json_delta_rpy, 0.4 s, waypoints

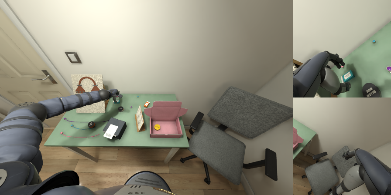R 330 -493 526, 0 0 -100, 100 0 0, 96, tips 15 -12 123, 23 106 124, 6 106 125, -10 40 67, -22 39 60. L 653 340 98, 15 3 -99, -99 -7 -16, 49, tips 15 -15 124, 23 -79 125, 6 -79 125, -10 -40 66, -21 -39 60. Base. Head 8 47. Camera 129 11 713, 68 9 -73, 14 -99 0

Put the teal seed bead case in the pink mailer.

{"right": {"position": {"x": -0.7, "y": -0.9, "z": -1.2}, "thumb": {"thumb_x": -0.2, "thumb_y": 0.3, "thumb_z": 0.1}, "index": {"index_x": -0.1, "index_y": 0.1, "index_z": -0.1}, "middle": {"middle_x": 0.1, "middle_y": 0.0, "middle_z": 0.0}, "ring": {"ring_x": 0.0, "ring_y": 0.0, "ring_z": -0.1}, "little": {"little_x": 0.1, "little_y": 0.0, "little_z": -0.1}}, "left": {"position": {"x": 31.5, "y": 34.7, "z": -16.0}, "rotation": {"roll": -1.5, "pitch": 0.7, "yaw": 2.5}, "thumb": {"thumb_x": -0.4, "thumb_y": 0.4, "thumb_z": 0.1}, "index": {"index_x": 0.0, "index_y": -0.1, "index_z": 0.0}, "middle": {"middle_x": 0.2, "middle_y": 0.4, "middle_z": 0.2}, "ring": {"ring_x": -0.1, "ring_y": 0.0, "ring_z": 0.1}, "little": {"little_x": -0.2, "little_y": 0.0, "little_z": -0.7}}, "base": {"forward": 0.2, "left": 0.0, "turn_left": 0.0}, "head": {"pan": -0.2, "tilt": 0.0}}
